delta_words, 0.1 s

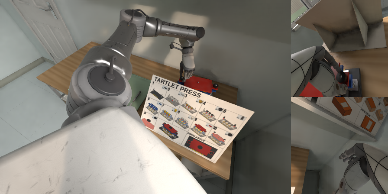R 459 111 166, 0 100 0, 84 0 54, 104, tips 9 -10 133, 25 112 135, 7 113 135, -11 113 131. L 234 538 561, -1 100 1, -18 -1 98, 20, tips 14 -26 134, 17 -76 135, 7 -47 78, -11 -43 71. Base. Head 58 53. Camera 653, 0 80 60, 100 0 0

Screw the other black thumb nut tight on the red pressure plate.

R right 0r500500500 L up 2 ccw 25 close 5t501495500i500503500m499500501r500500500 B500500500
